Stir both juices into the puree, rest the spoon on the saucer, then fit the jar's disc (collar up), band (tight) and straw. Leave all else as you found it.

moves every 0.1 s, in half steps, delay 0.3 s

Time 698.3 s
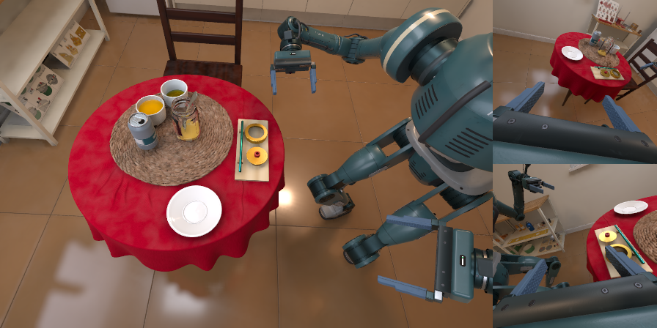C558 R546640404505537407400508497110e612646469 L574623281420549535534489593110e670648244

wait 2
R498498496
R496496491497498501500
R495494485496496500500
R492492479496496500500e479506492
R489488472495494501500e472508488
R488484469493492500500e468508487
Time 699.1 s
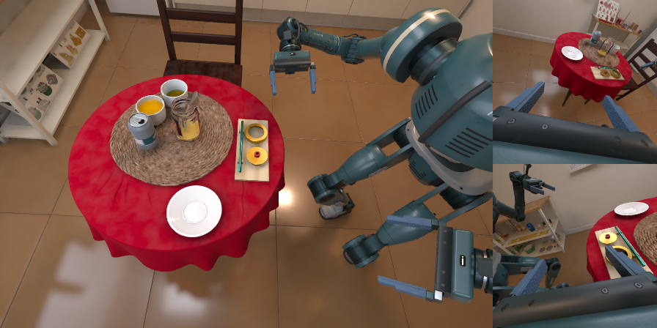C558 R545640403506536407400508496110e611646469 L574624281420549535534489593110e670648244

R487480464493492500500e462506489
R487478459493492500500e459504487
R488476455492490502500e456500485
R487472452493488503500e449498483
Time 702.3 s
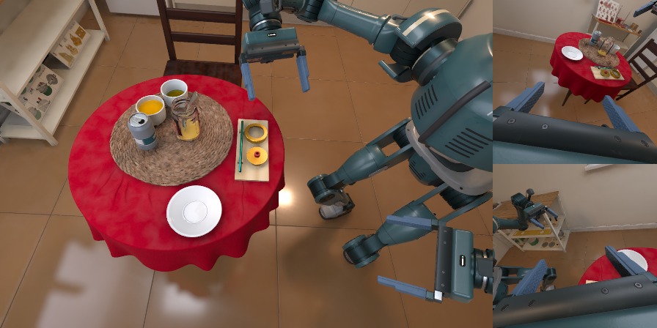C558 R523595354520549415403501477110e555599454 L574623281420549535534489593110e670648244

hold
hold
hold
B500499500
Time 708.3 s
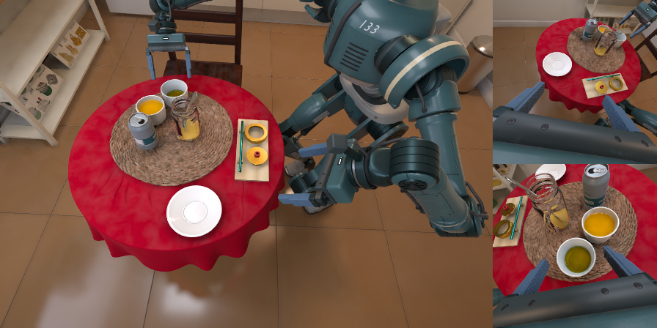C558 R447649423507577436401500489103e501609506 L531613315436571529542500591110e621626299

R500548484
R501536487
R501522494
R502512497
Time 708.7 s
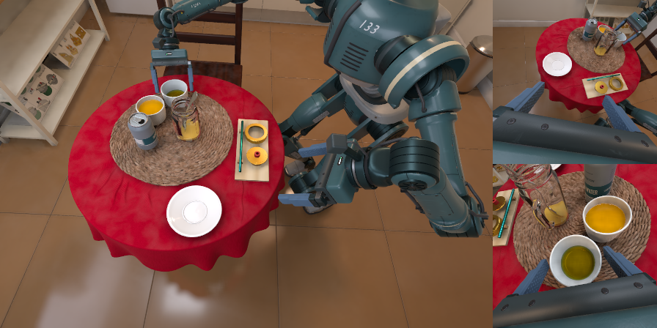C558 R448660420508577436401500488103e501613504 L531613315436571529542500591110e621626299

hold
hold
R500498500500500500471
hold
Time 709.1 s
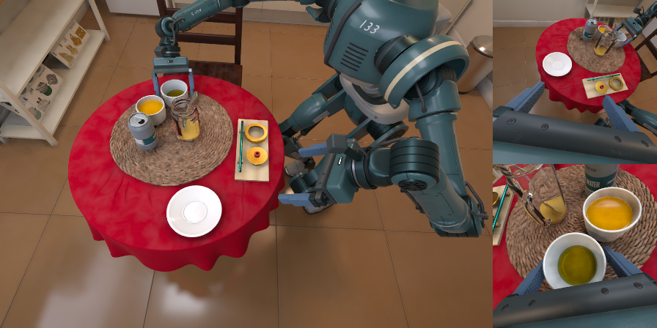C558 R448665418507577436401500488103e501616502 L531613315436571529542500591110e621626299

hold
hold
hold
hold
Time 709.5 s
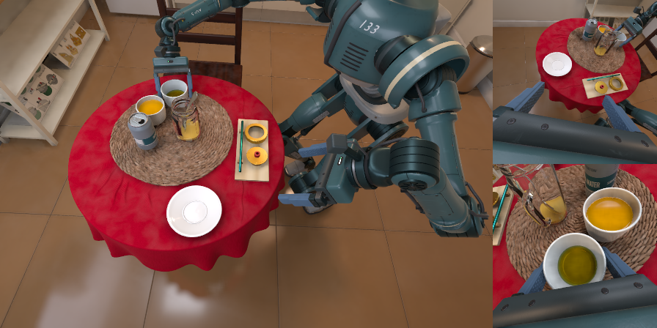C558 R448664418507577436401500488087e501616502 L531613315436571529542500591110e621626299

hold
hold
R500486500
R500468500
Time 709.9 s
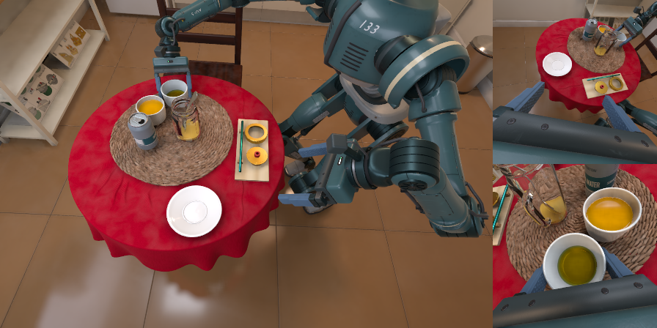C558 R448664418507577436401500489086e501616502 L531613315436571529542500591110e621626299

R500450496e495472504 L500500500
R502440489
R503434476
R504436463
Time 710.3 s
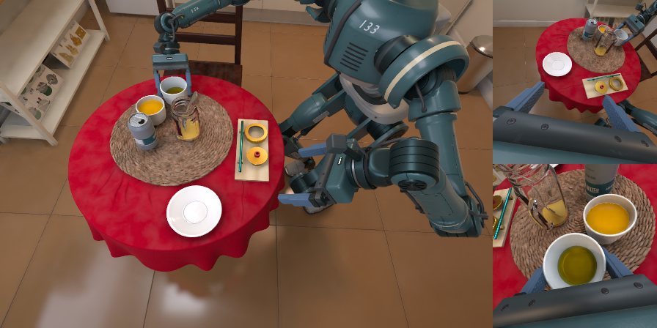C558 R448660418507577436401500489086e501615502 L531613315436571529542500591110e621626299

R503438453
R501440449
R496442446
R490444447499500502500
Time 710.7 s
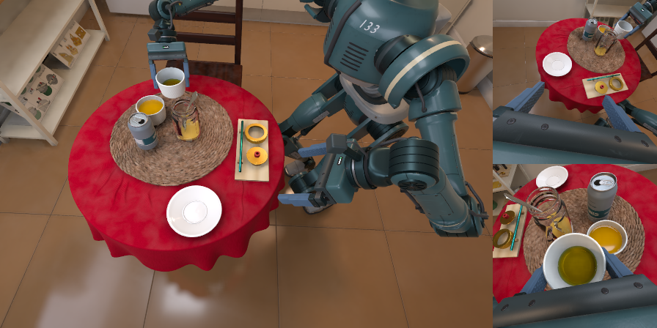C558 R449648413508577436401500489086e499608500 L531614315436571529542500591110e621626299

R491450450
R492458455501500503500
R501472468507500511500
R511486481517500522500
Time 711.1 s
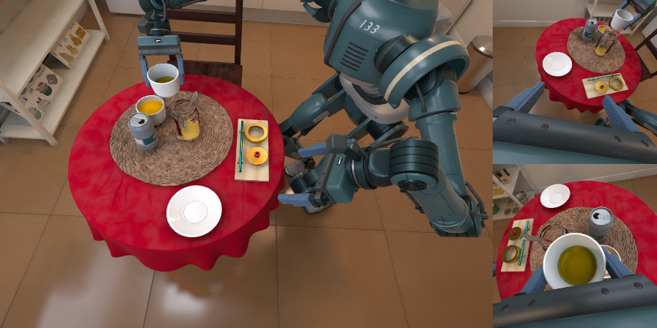C558 R447634400507577436401500488086e496602490 L530614315436571529542500591110e621626299

R513490489523500531500
R512490491526500535500
R508496495529500537500
R502504501533500541500
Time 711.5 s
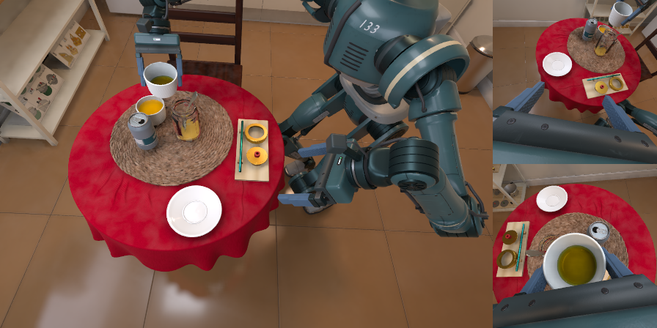C558 R448628394498582443401489488086e495596483 L531614315436571529542500591110e621626299

R495510504536500545500
R491512506538500549500
R494506506540500550500
R498498503539500552500e510460457
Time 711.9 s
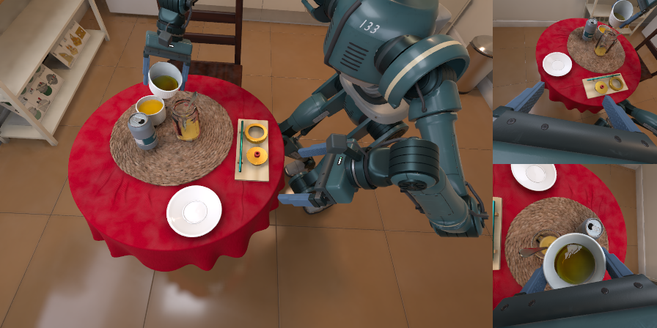C558 R449628393471589464409464482086e495588481 L531614315436571529542500591110e621626299

R504490498539500552500
R508484495540500550500
R512480491541500551500
R516480489539500552500
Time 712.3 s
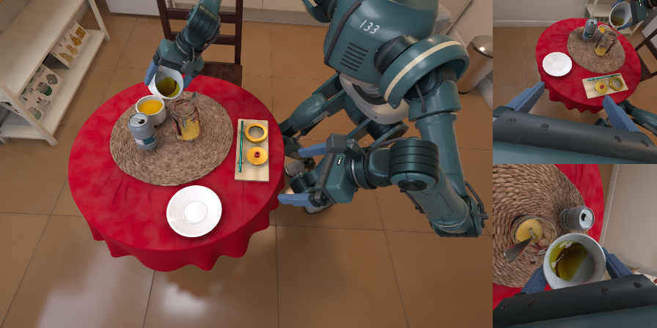C558 R448629394438578490428439467086e497580473 L531614315436571529542500591110e621627299

R517482487536500548500
R517486487534500544500
R516488489527500536500
R512492491519500526500
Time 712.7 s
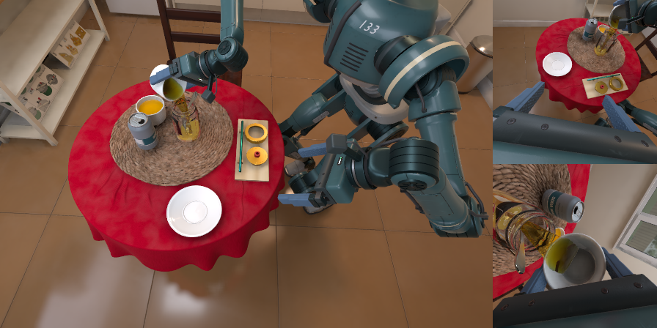C558 R451625391413548510455429447086e501575459 L531614315436571529542500591110e621626299

R506496494511500513500
hold
hold
R499500502
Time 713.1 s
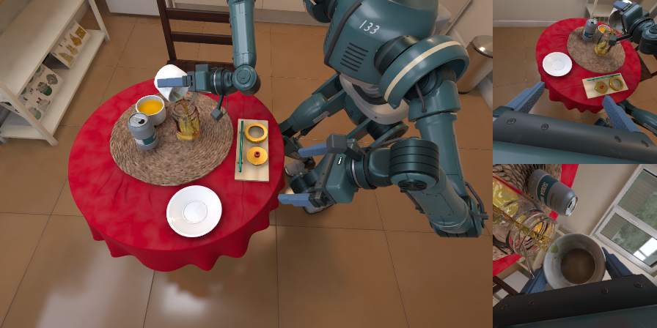C558 R454622389404523517472431433086e505575446 L531614315436571529542500591110e621626299

R494502506493502489500
R490506508483502478500
R485510512473500467500
R484514514468498457500
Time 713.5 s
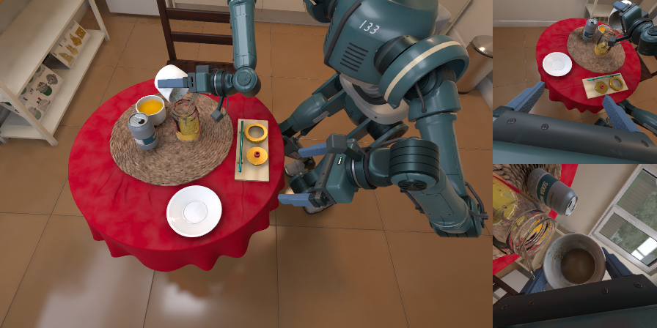C558 R454623389404524517471431433086e505575445 L531614315436571529542500591110e621627299

R483516513465500453500
R487518511464500455500
R489518507463500454500
R491514506463500454500
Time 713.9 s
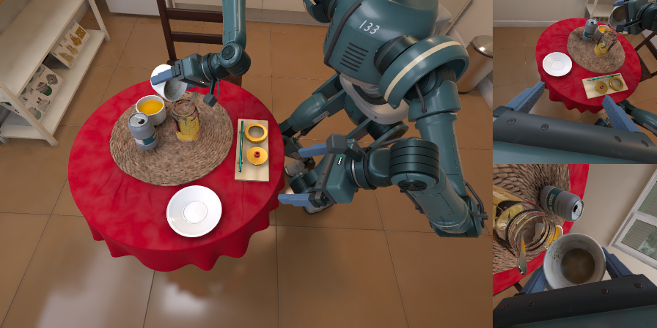C558 R451625392415552509451430448086e501575456 L531613315436571529542500591110e621627299

R495510504464500455500
R499504502464500455500
R501496498464500455500
R505490496464500455500
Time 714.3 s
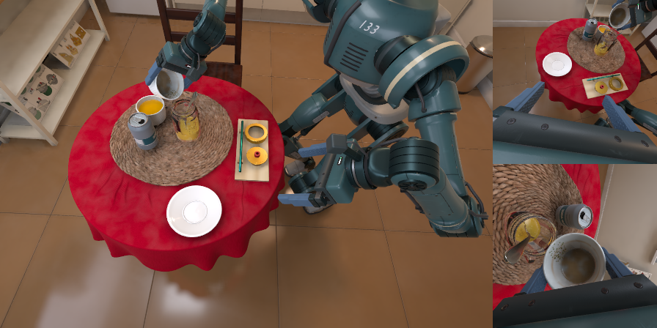C558 R448629394439579490427439468086e497579470 L531614315436571529542500591110e621627299

R507488493464500455500
R506488494464500455500
R499496502464500455500
R490504508466500456500
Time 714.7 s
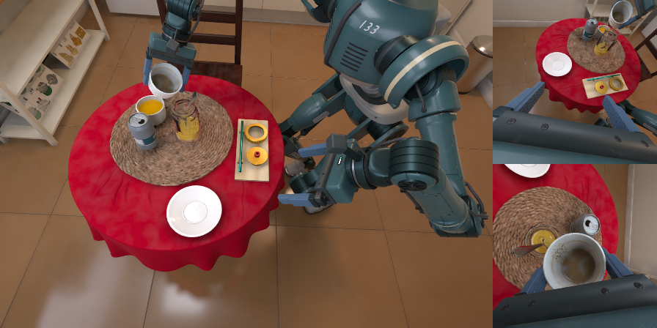C558 R449628393469589466410461482086e496585479 L531614315436571529542500591110e621627299

R484510514470500461500
R486516522477500469500
R498534541486500484500
R509554557
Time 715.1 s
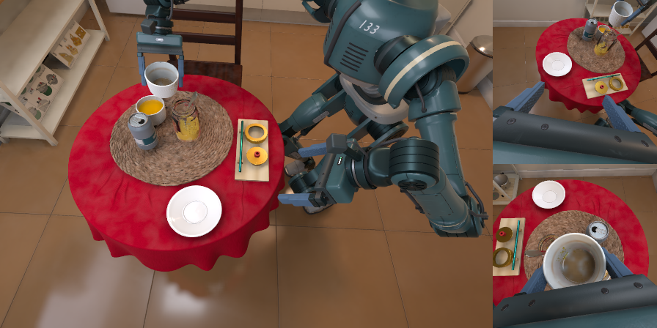C558 R448628394495584445402487488086e495594483 L531613315436571529542500591110e621627299

R511564566
R508570568
R501574564501500498500
R497574555
